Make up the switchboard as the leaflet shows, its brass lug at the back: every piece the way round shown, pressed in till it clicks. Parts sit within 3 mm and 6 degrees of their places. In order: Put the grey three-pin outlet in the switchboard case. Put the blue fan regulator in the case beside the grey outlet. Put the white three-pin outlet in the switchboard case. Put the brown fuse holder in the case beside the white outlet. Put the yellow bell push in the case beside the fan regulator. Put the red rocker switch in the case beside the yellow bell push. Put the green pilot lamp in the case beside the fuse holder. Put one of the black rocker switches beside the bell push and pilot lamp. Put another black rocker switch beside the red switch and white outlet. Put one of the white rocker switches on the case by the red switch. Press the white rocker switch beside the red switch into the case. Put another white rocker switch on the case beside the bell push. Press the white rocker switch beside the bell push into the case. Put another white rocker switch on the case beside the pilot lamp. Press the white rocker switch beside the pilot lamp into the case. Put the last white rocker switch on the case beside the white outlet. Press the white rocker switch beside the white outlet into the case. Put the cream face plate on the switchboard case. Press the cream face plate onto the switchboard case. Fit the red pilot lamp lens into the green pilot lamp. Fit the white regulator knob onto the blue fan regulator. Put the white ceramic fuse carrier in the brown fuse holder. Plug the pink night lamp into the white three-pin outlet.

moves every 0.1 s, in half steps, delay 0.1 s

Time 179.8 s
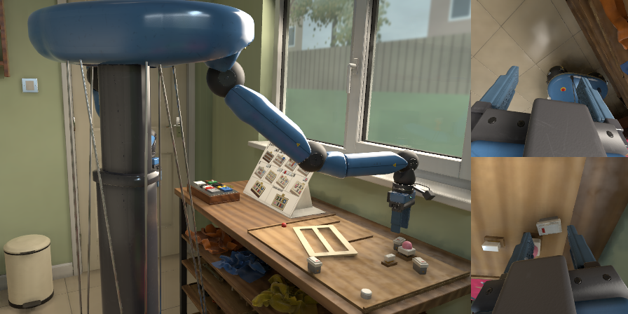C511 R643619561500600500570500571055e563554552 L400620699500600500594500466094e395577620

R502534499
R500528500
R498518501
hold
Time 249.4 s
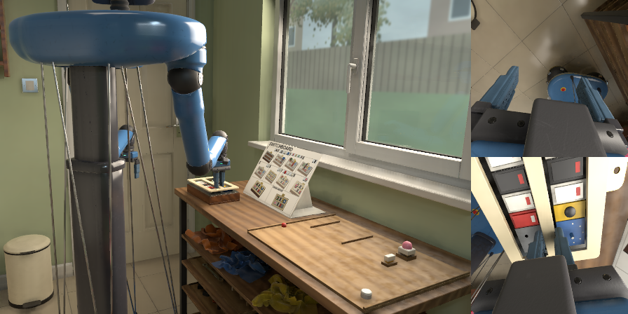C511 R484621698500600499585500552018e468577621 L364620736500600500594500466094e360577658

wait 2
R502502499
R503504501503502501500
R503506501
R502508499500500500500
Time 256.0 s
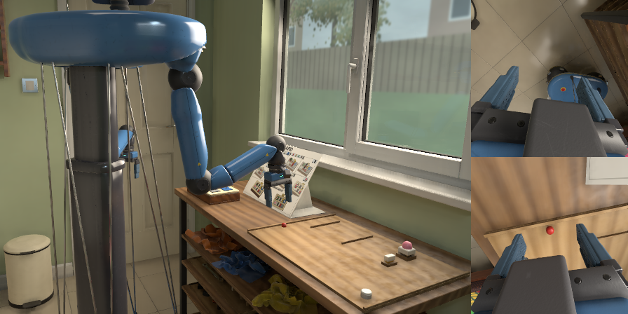C511 R548614612509600504587490549082e471585586 L364620736500600500594500466094e360577658

R516512477
hold
hold
R500500500
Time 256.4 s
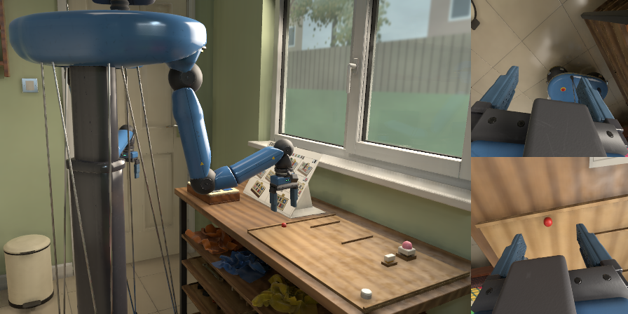C511 R551616608506600502587494549082e475585586 L364620736500600500594500466094e360577658

R500500500498500501460
R500500500498500501460
R500500500500500500460
hold
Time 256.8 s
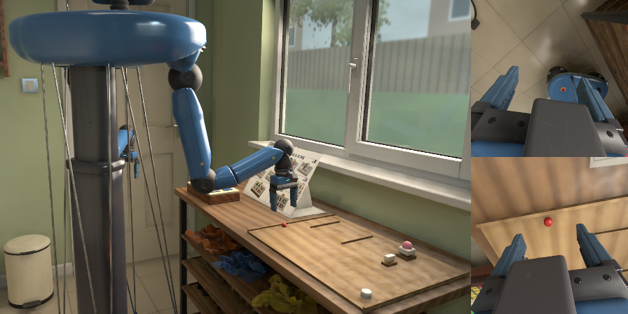C511 R550617608505600501587495549082e475585586 L364620736500600500594500466094e360577658

R500498500500500500460
R500498500500500500469
hold
hold
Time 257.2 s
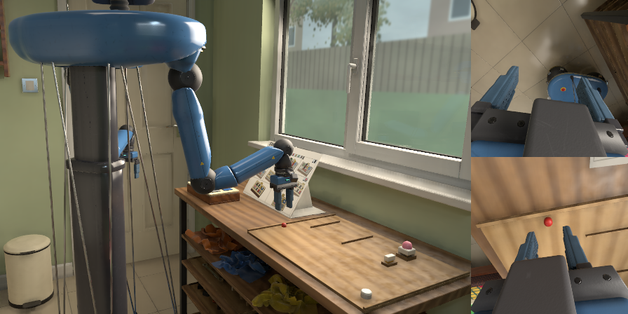C511 R550616608505600501587495549038e475585586 L364620736500600500594500466094e360577658

hold
hold
R501502497
R503518492499502503500
R506534489497502503500
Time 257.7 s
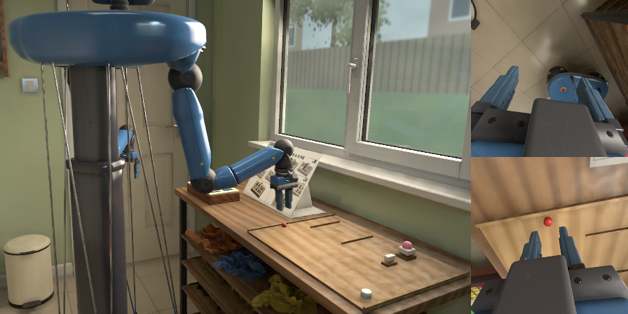C511 R551617608505600501587495549031e475585586 L364620736500600500594500466094e360577658

R507544490497500503500
R504546494499500503500
R501542497499500503500
R499536498499500503500
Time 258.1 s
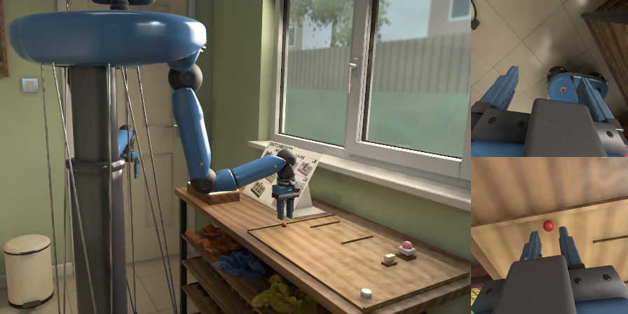C511 R552627606502600500587498549031e475585586 L364620736500600500594500466094e360577658

R497532499499500503500
R497528499499500503500
R500516500
hold
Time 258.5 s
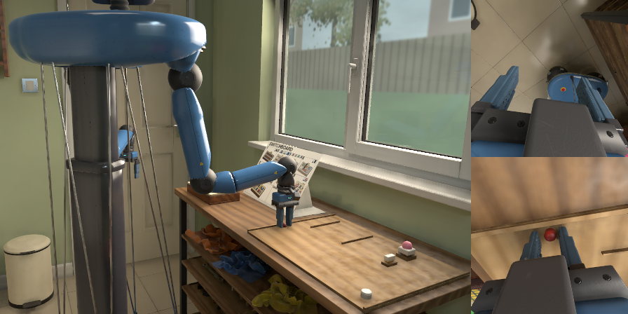C511 R551634606500600499587501549031e475585586 L364620736500600500594500466094e360577658

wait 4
R499498498
hold
hold
hold
R498500501500500500493
hold
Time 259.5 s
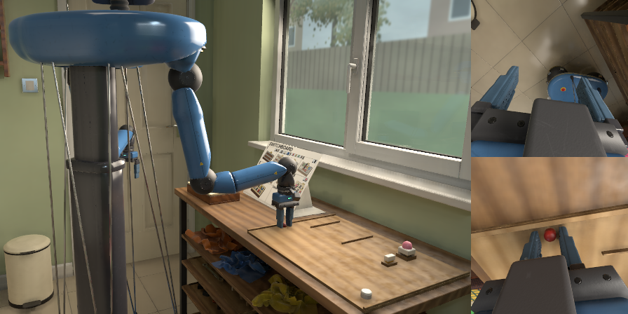C511 R551634606500600499587500549031e475585586 L364620736500600500594500466094e360577658

hold
hold
R500500500500500500493
hold
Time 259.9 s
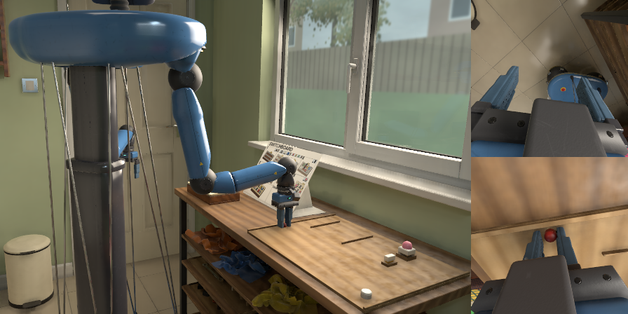C511 R551634606500600499587500549024e475585586 L364620736500600500594500466094e360577658

R500498500500500500493
hold
R502500499500500500493
hold
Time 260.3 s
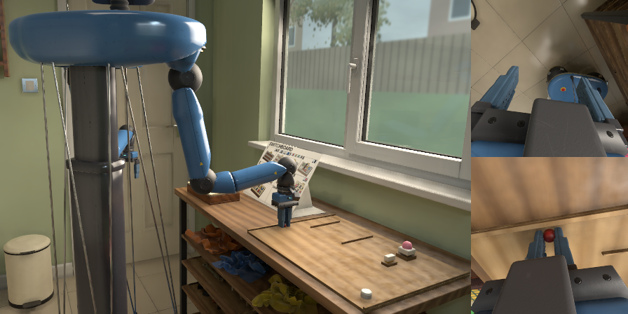C511 R551633606500600499587500549018e475585586 L364620736500600500594500466094e360577658

R500486500501500497500
R500464500503500492500
R498444505505504487500
R495430513506510484500
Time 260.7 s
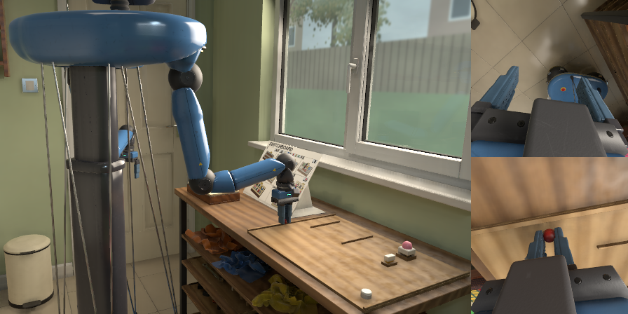C511 R552628606504600501587496548018e474585585 L365620736500600500594500466094e360577658

R487428530507520486500
R475436547509530491500
R463450563510542498500
R455468575512550503500
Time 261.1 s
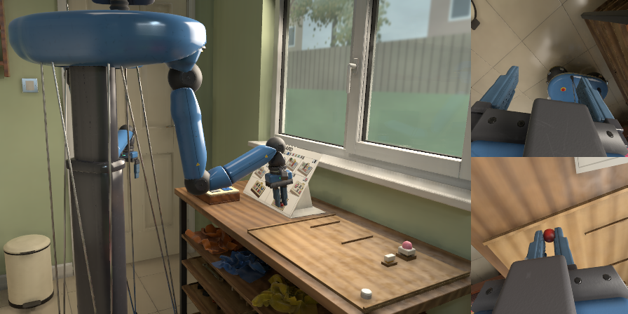C511 R547613614514599504594485531018e470586585 L364620736500600500594500466094e360577658

R452484582513556505500
R448494583514558507500
R448498583513556509500
R448500583513556509500
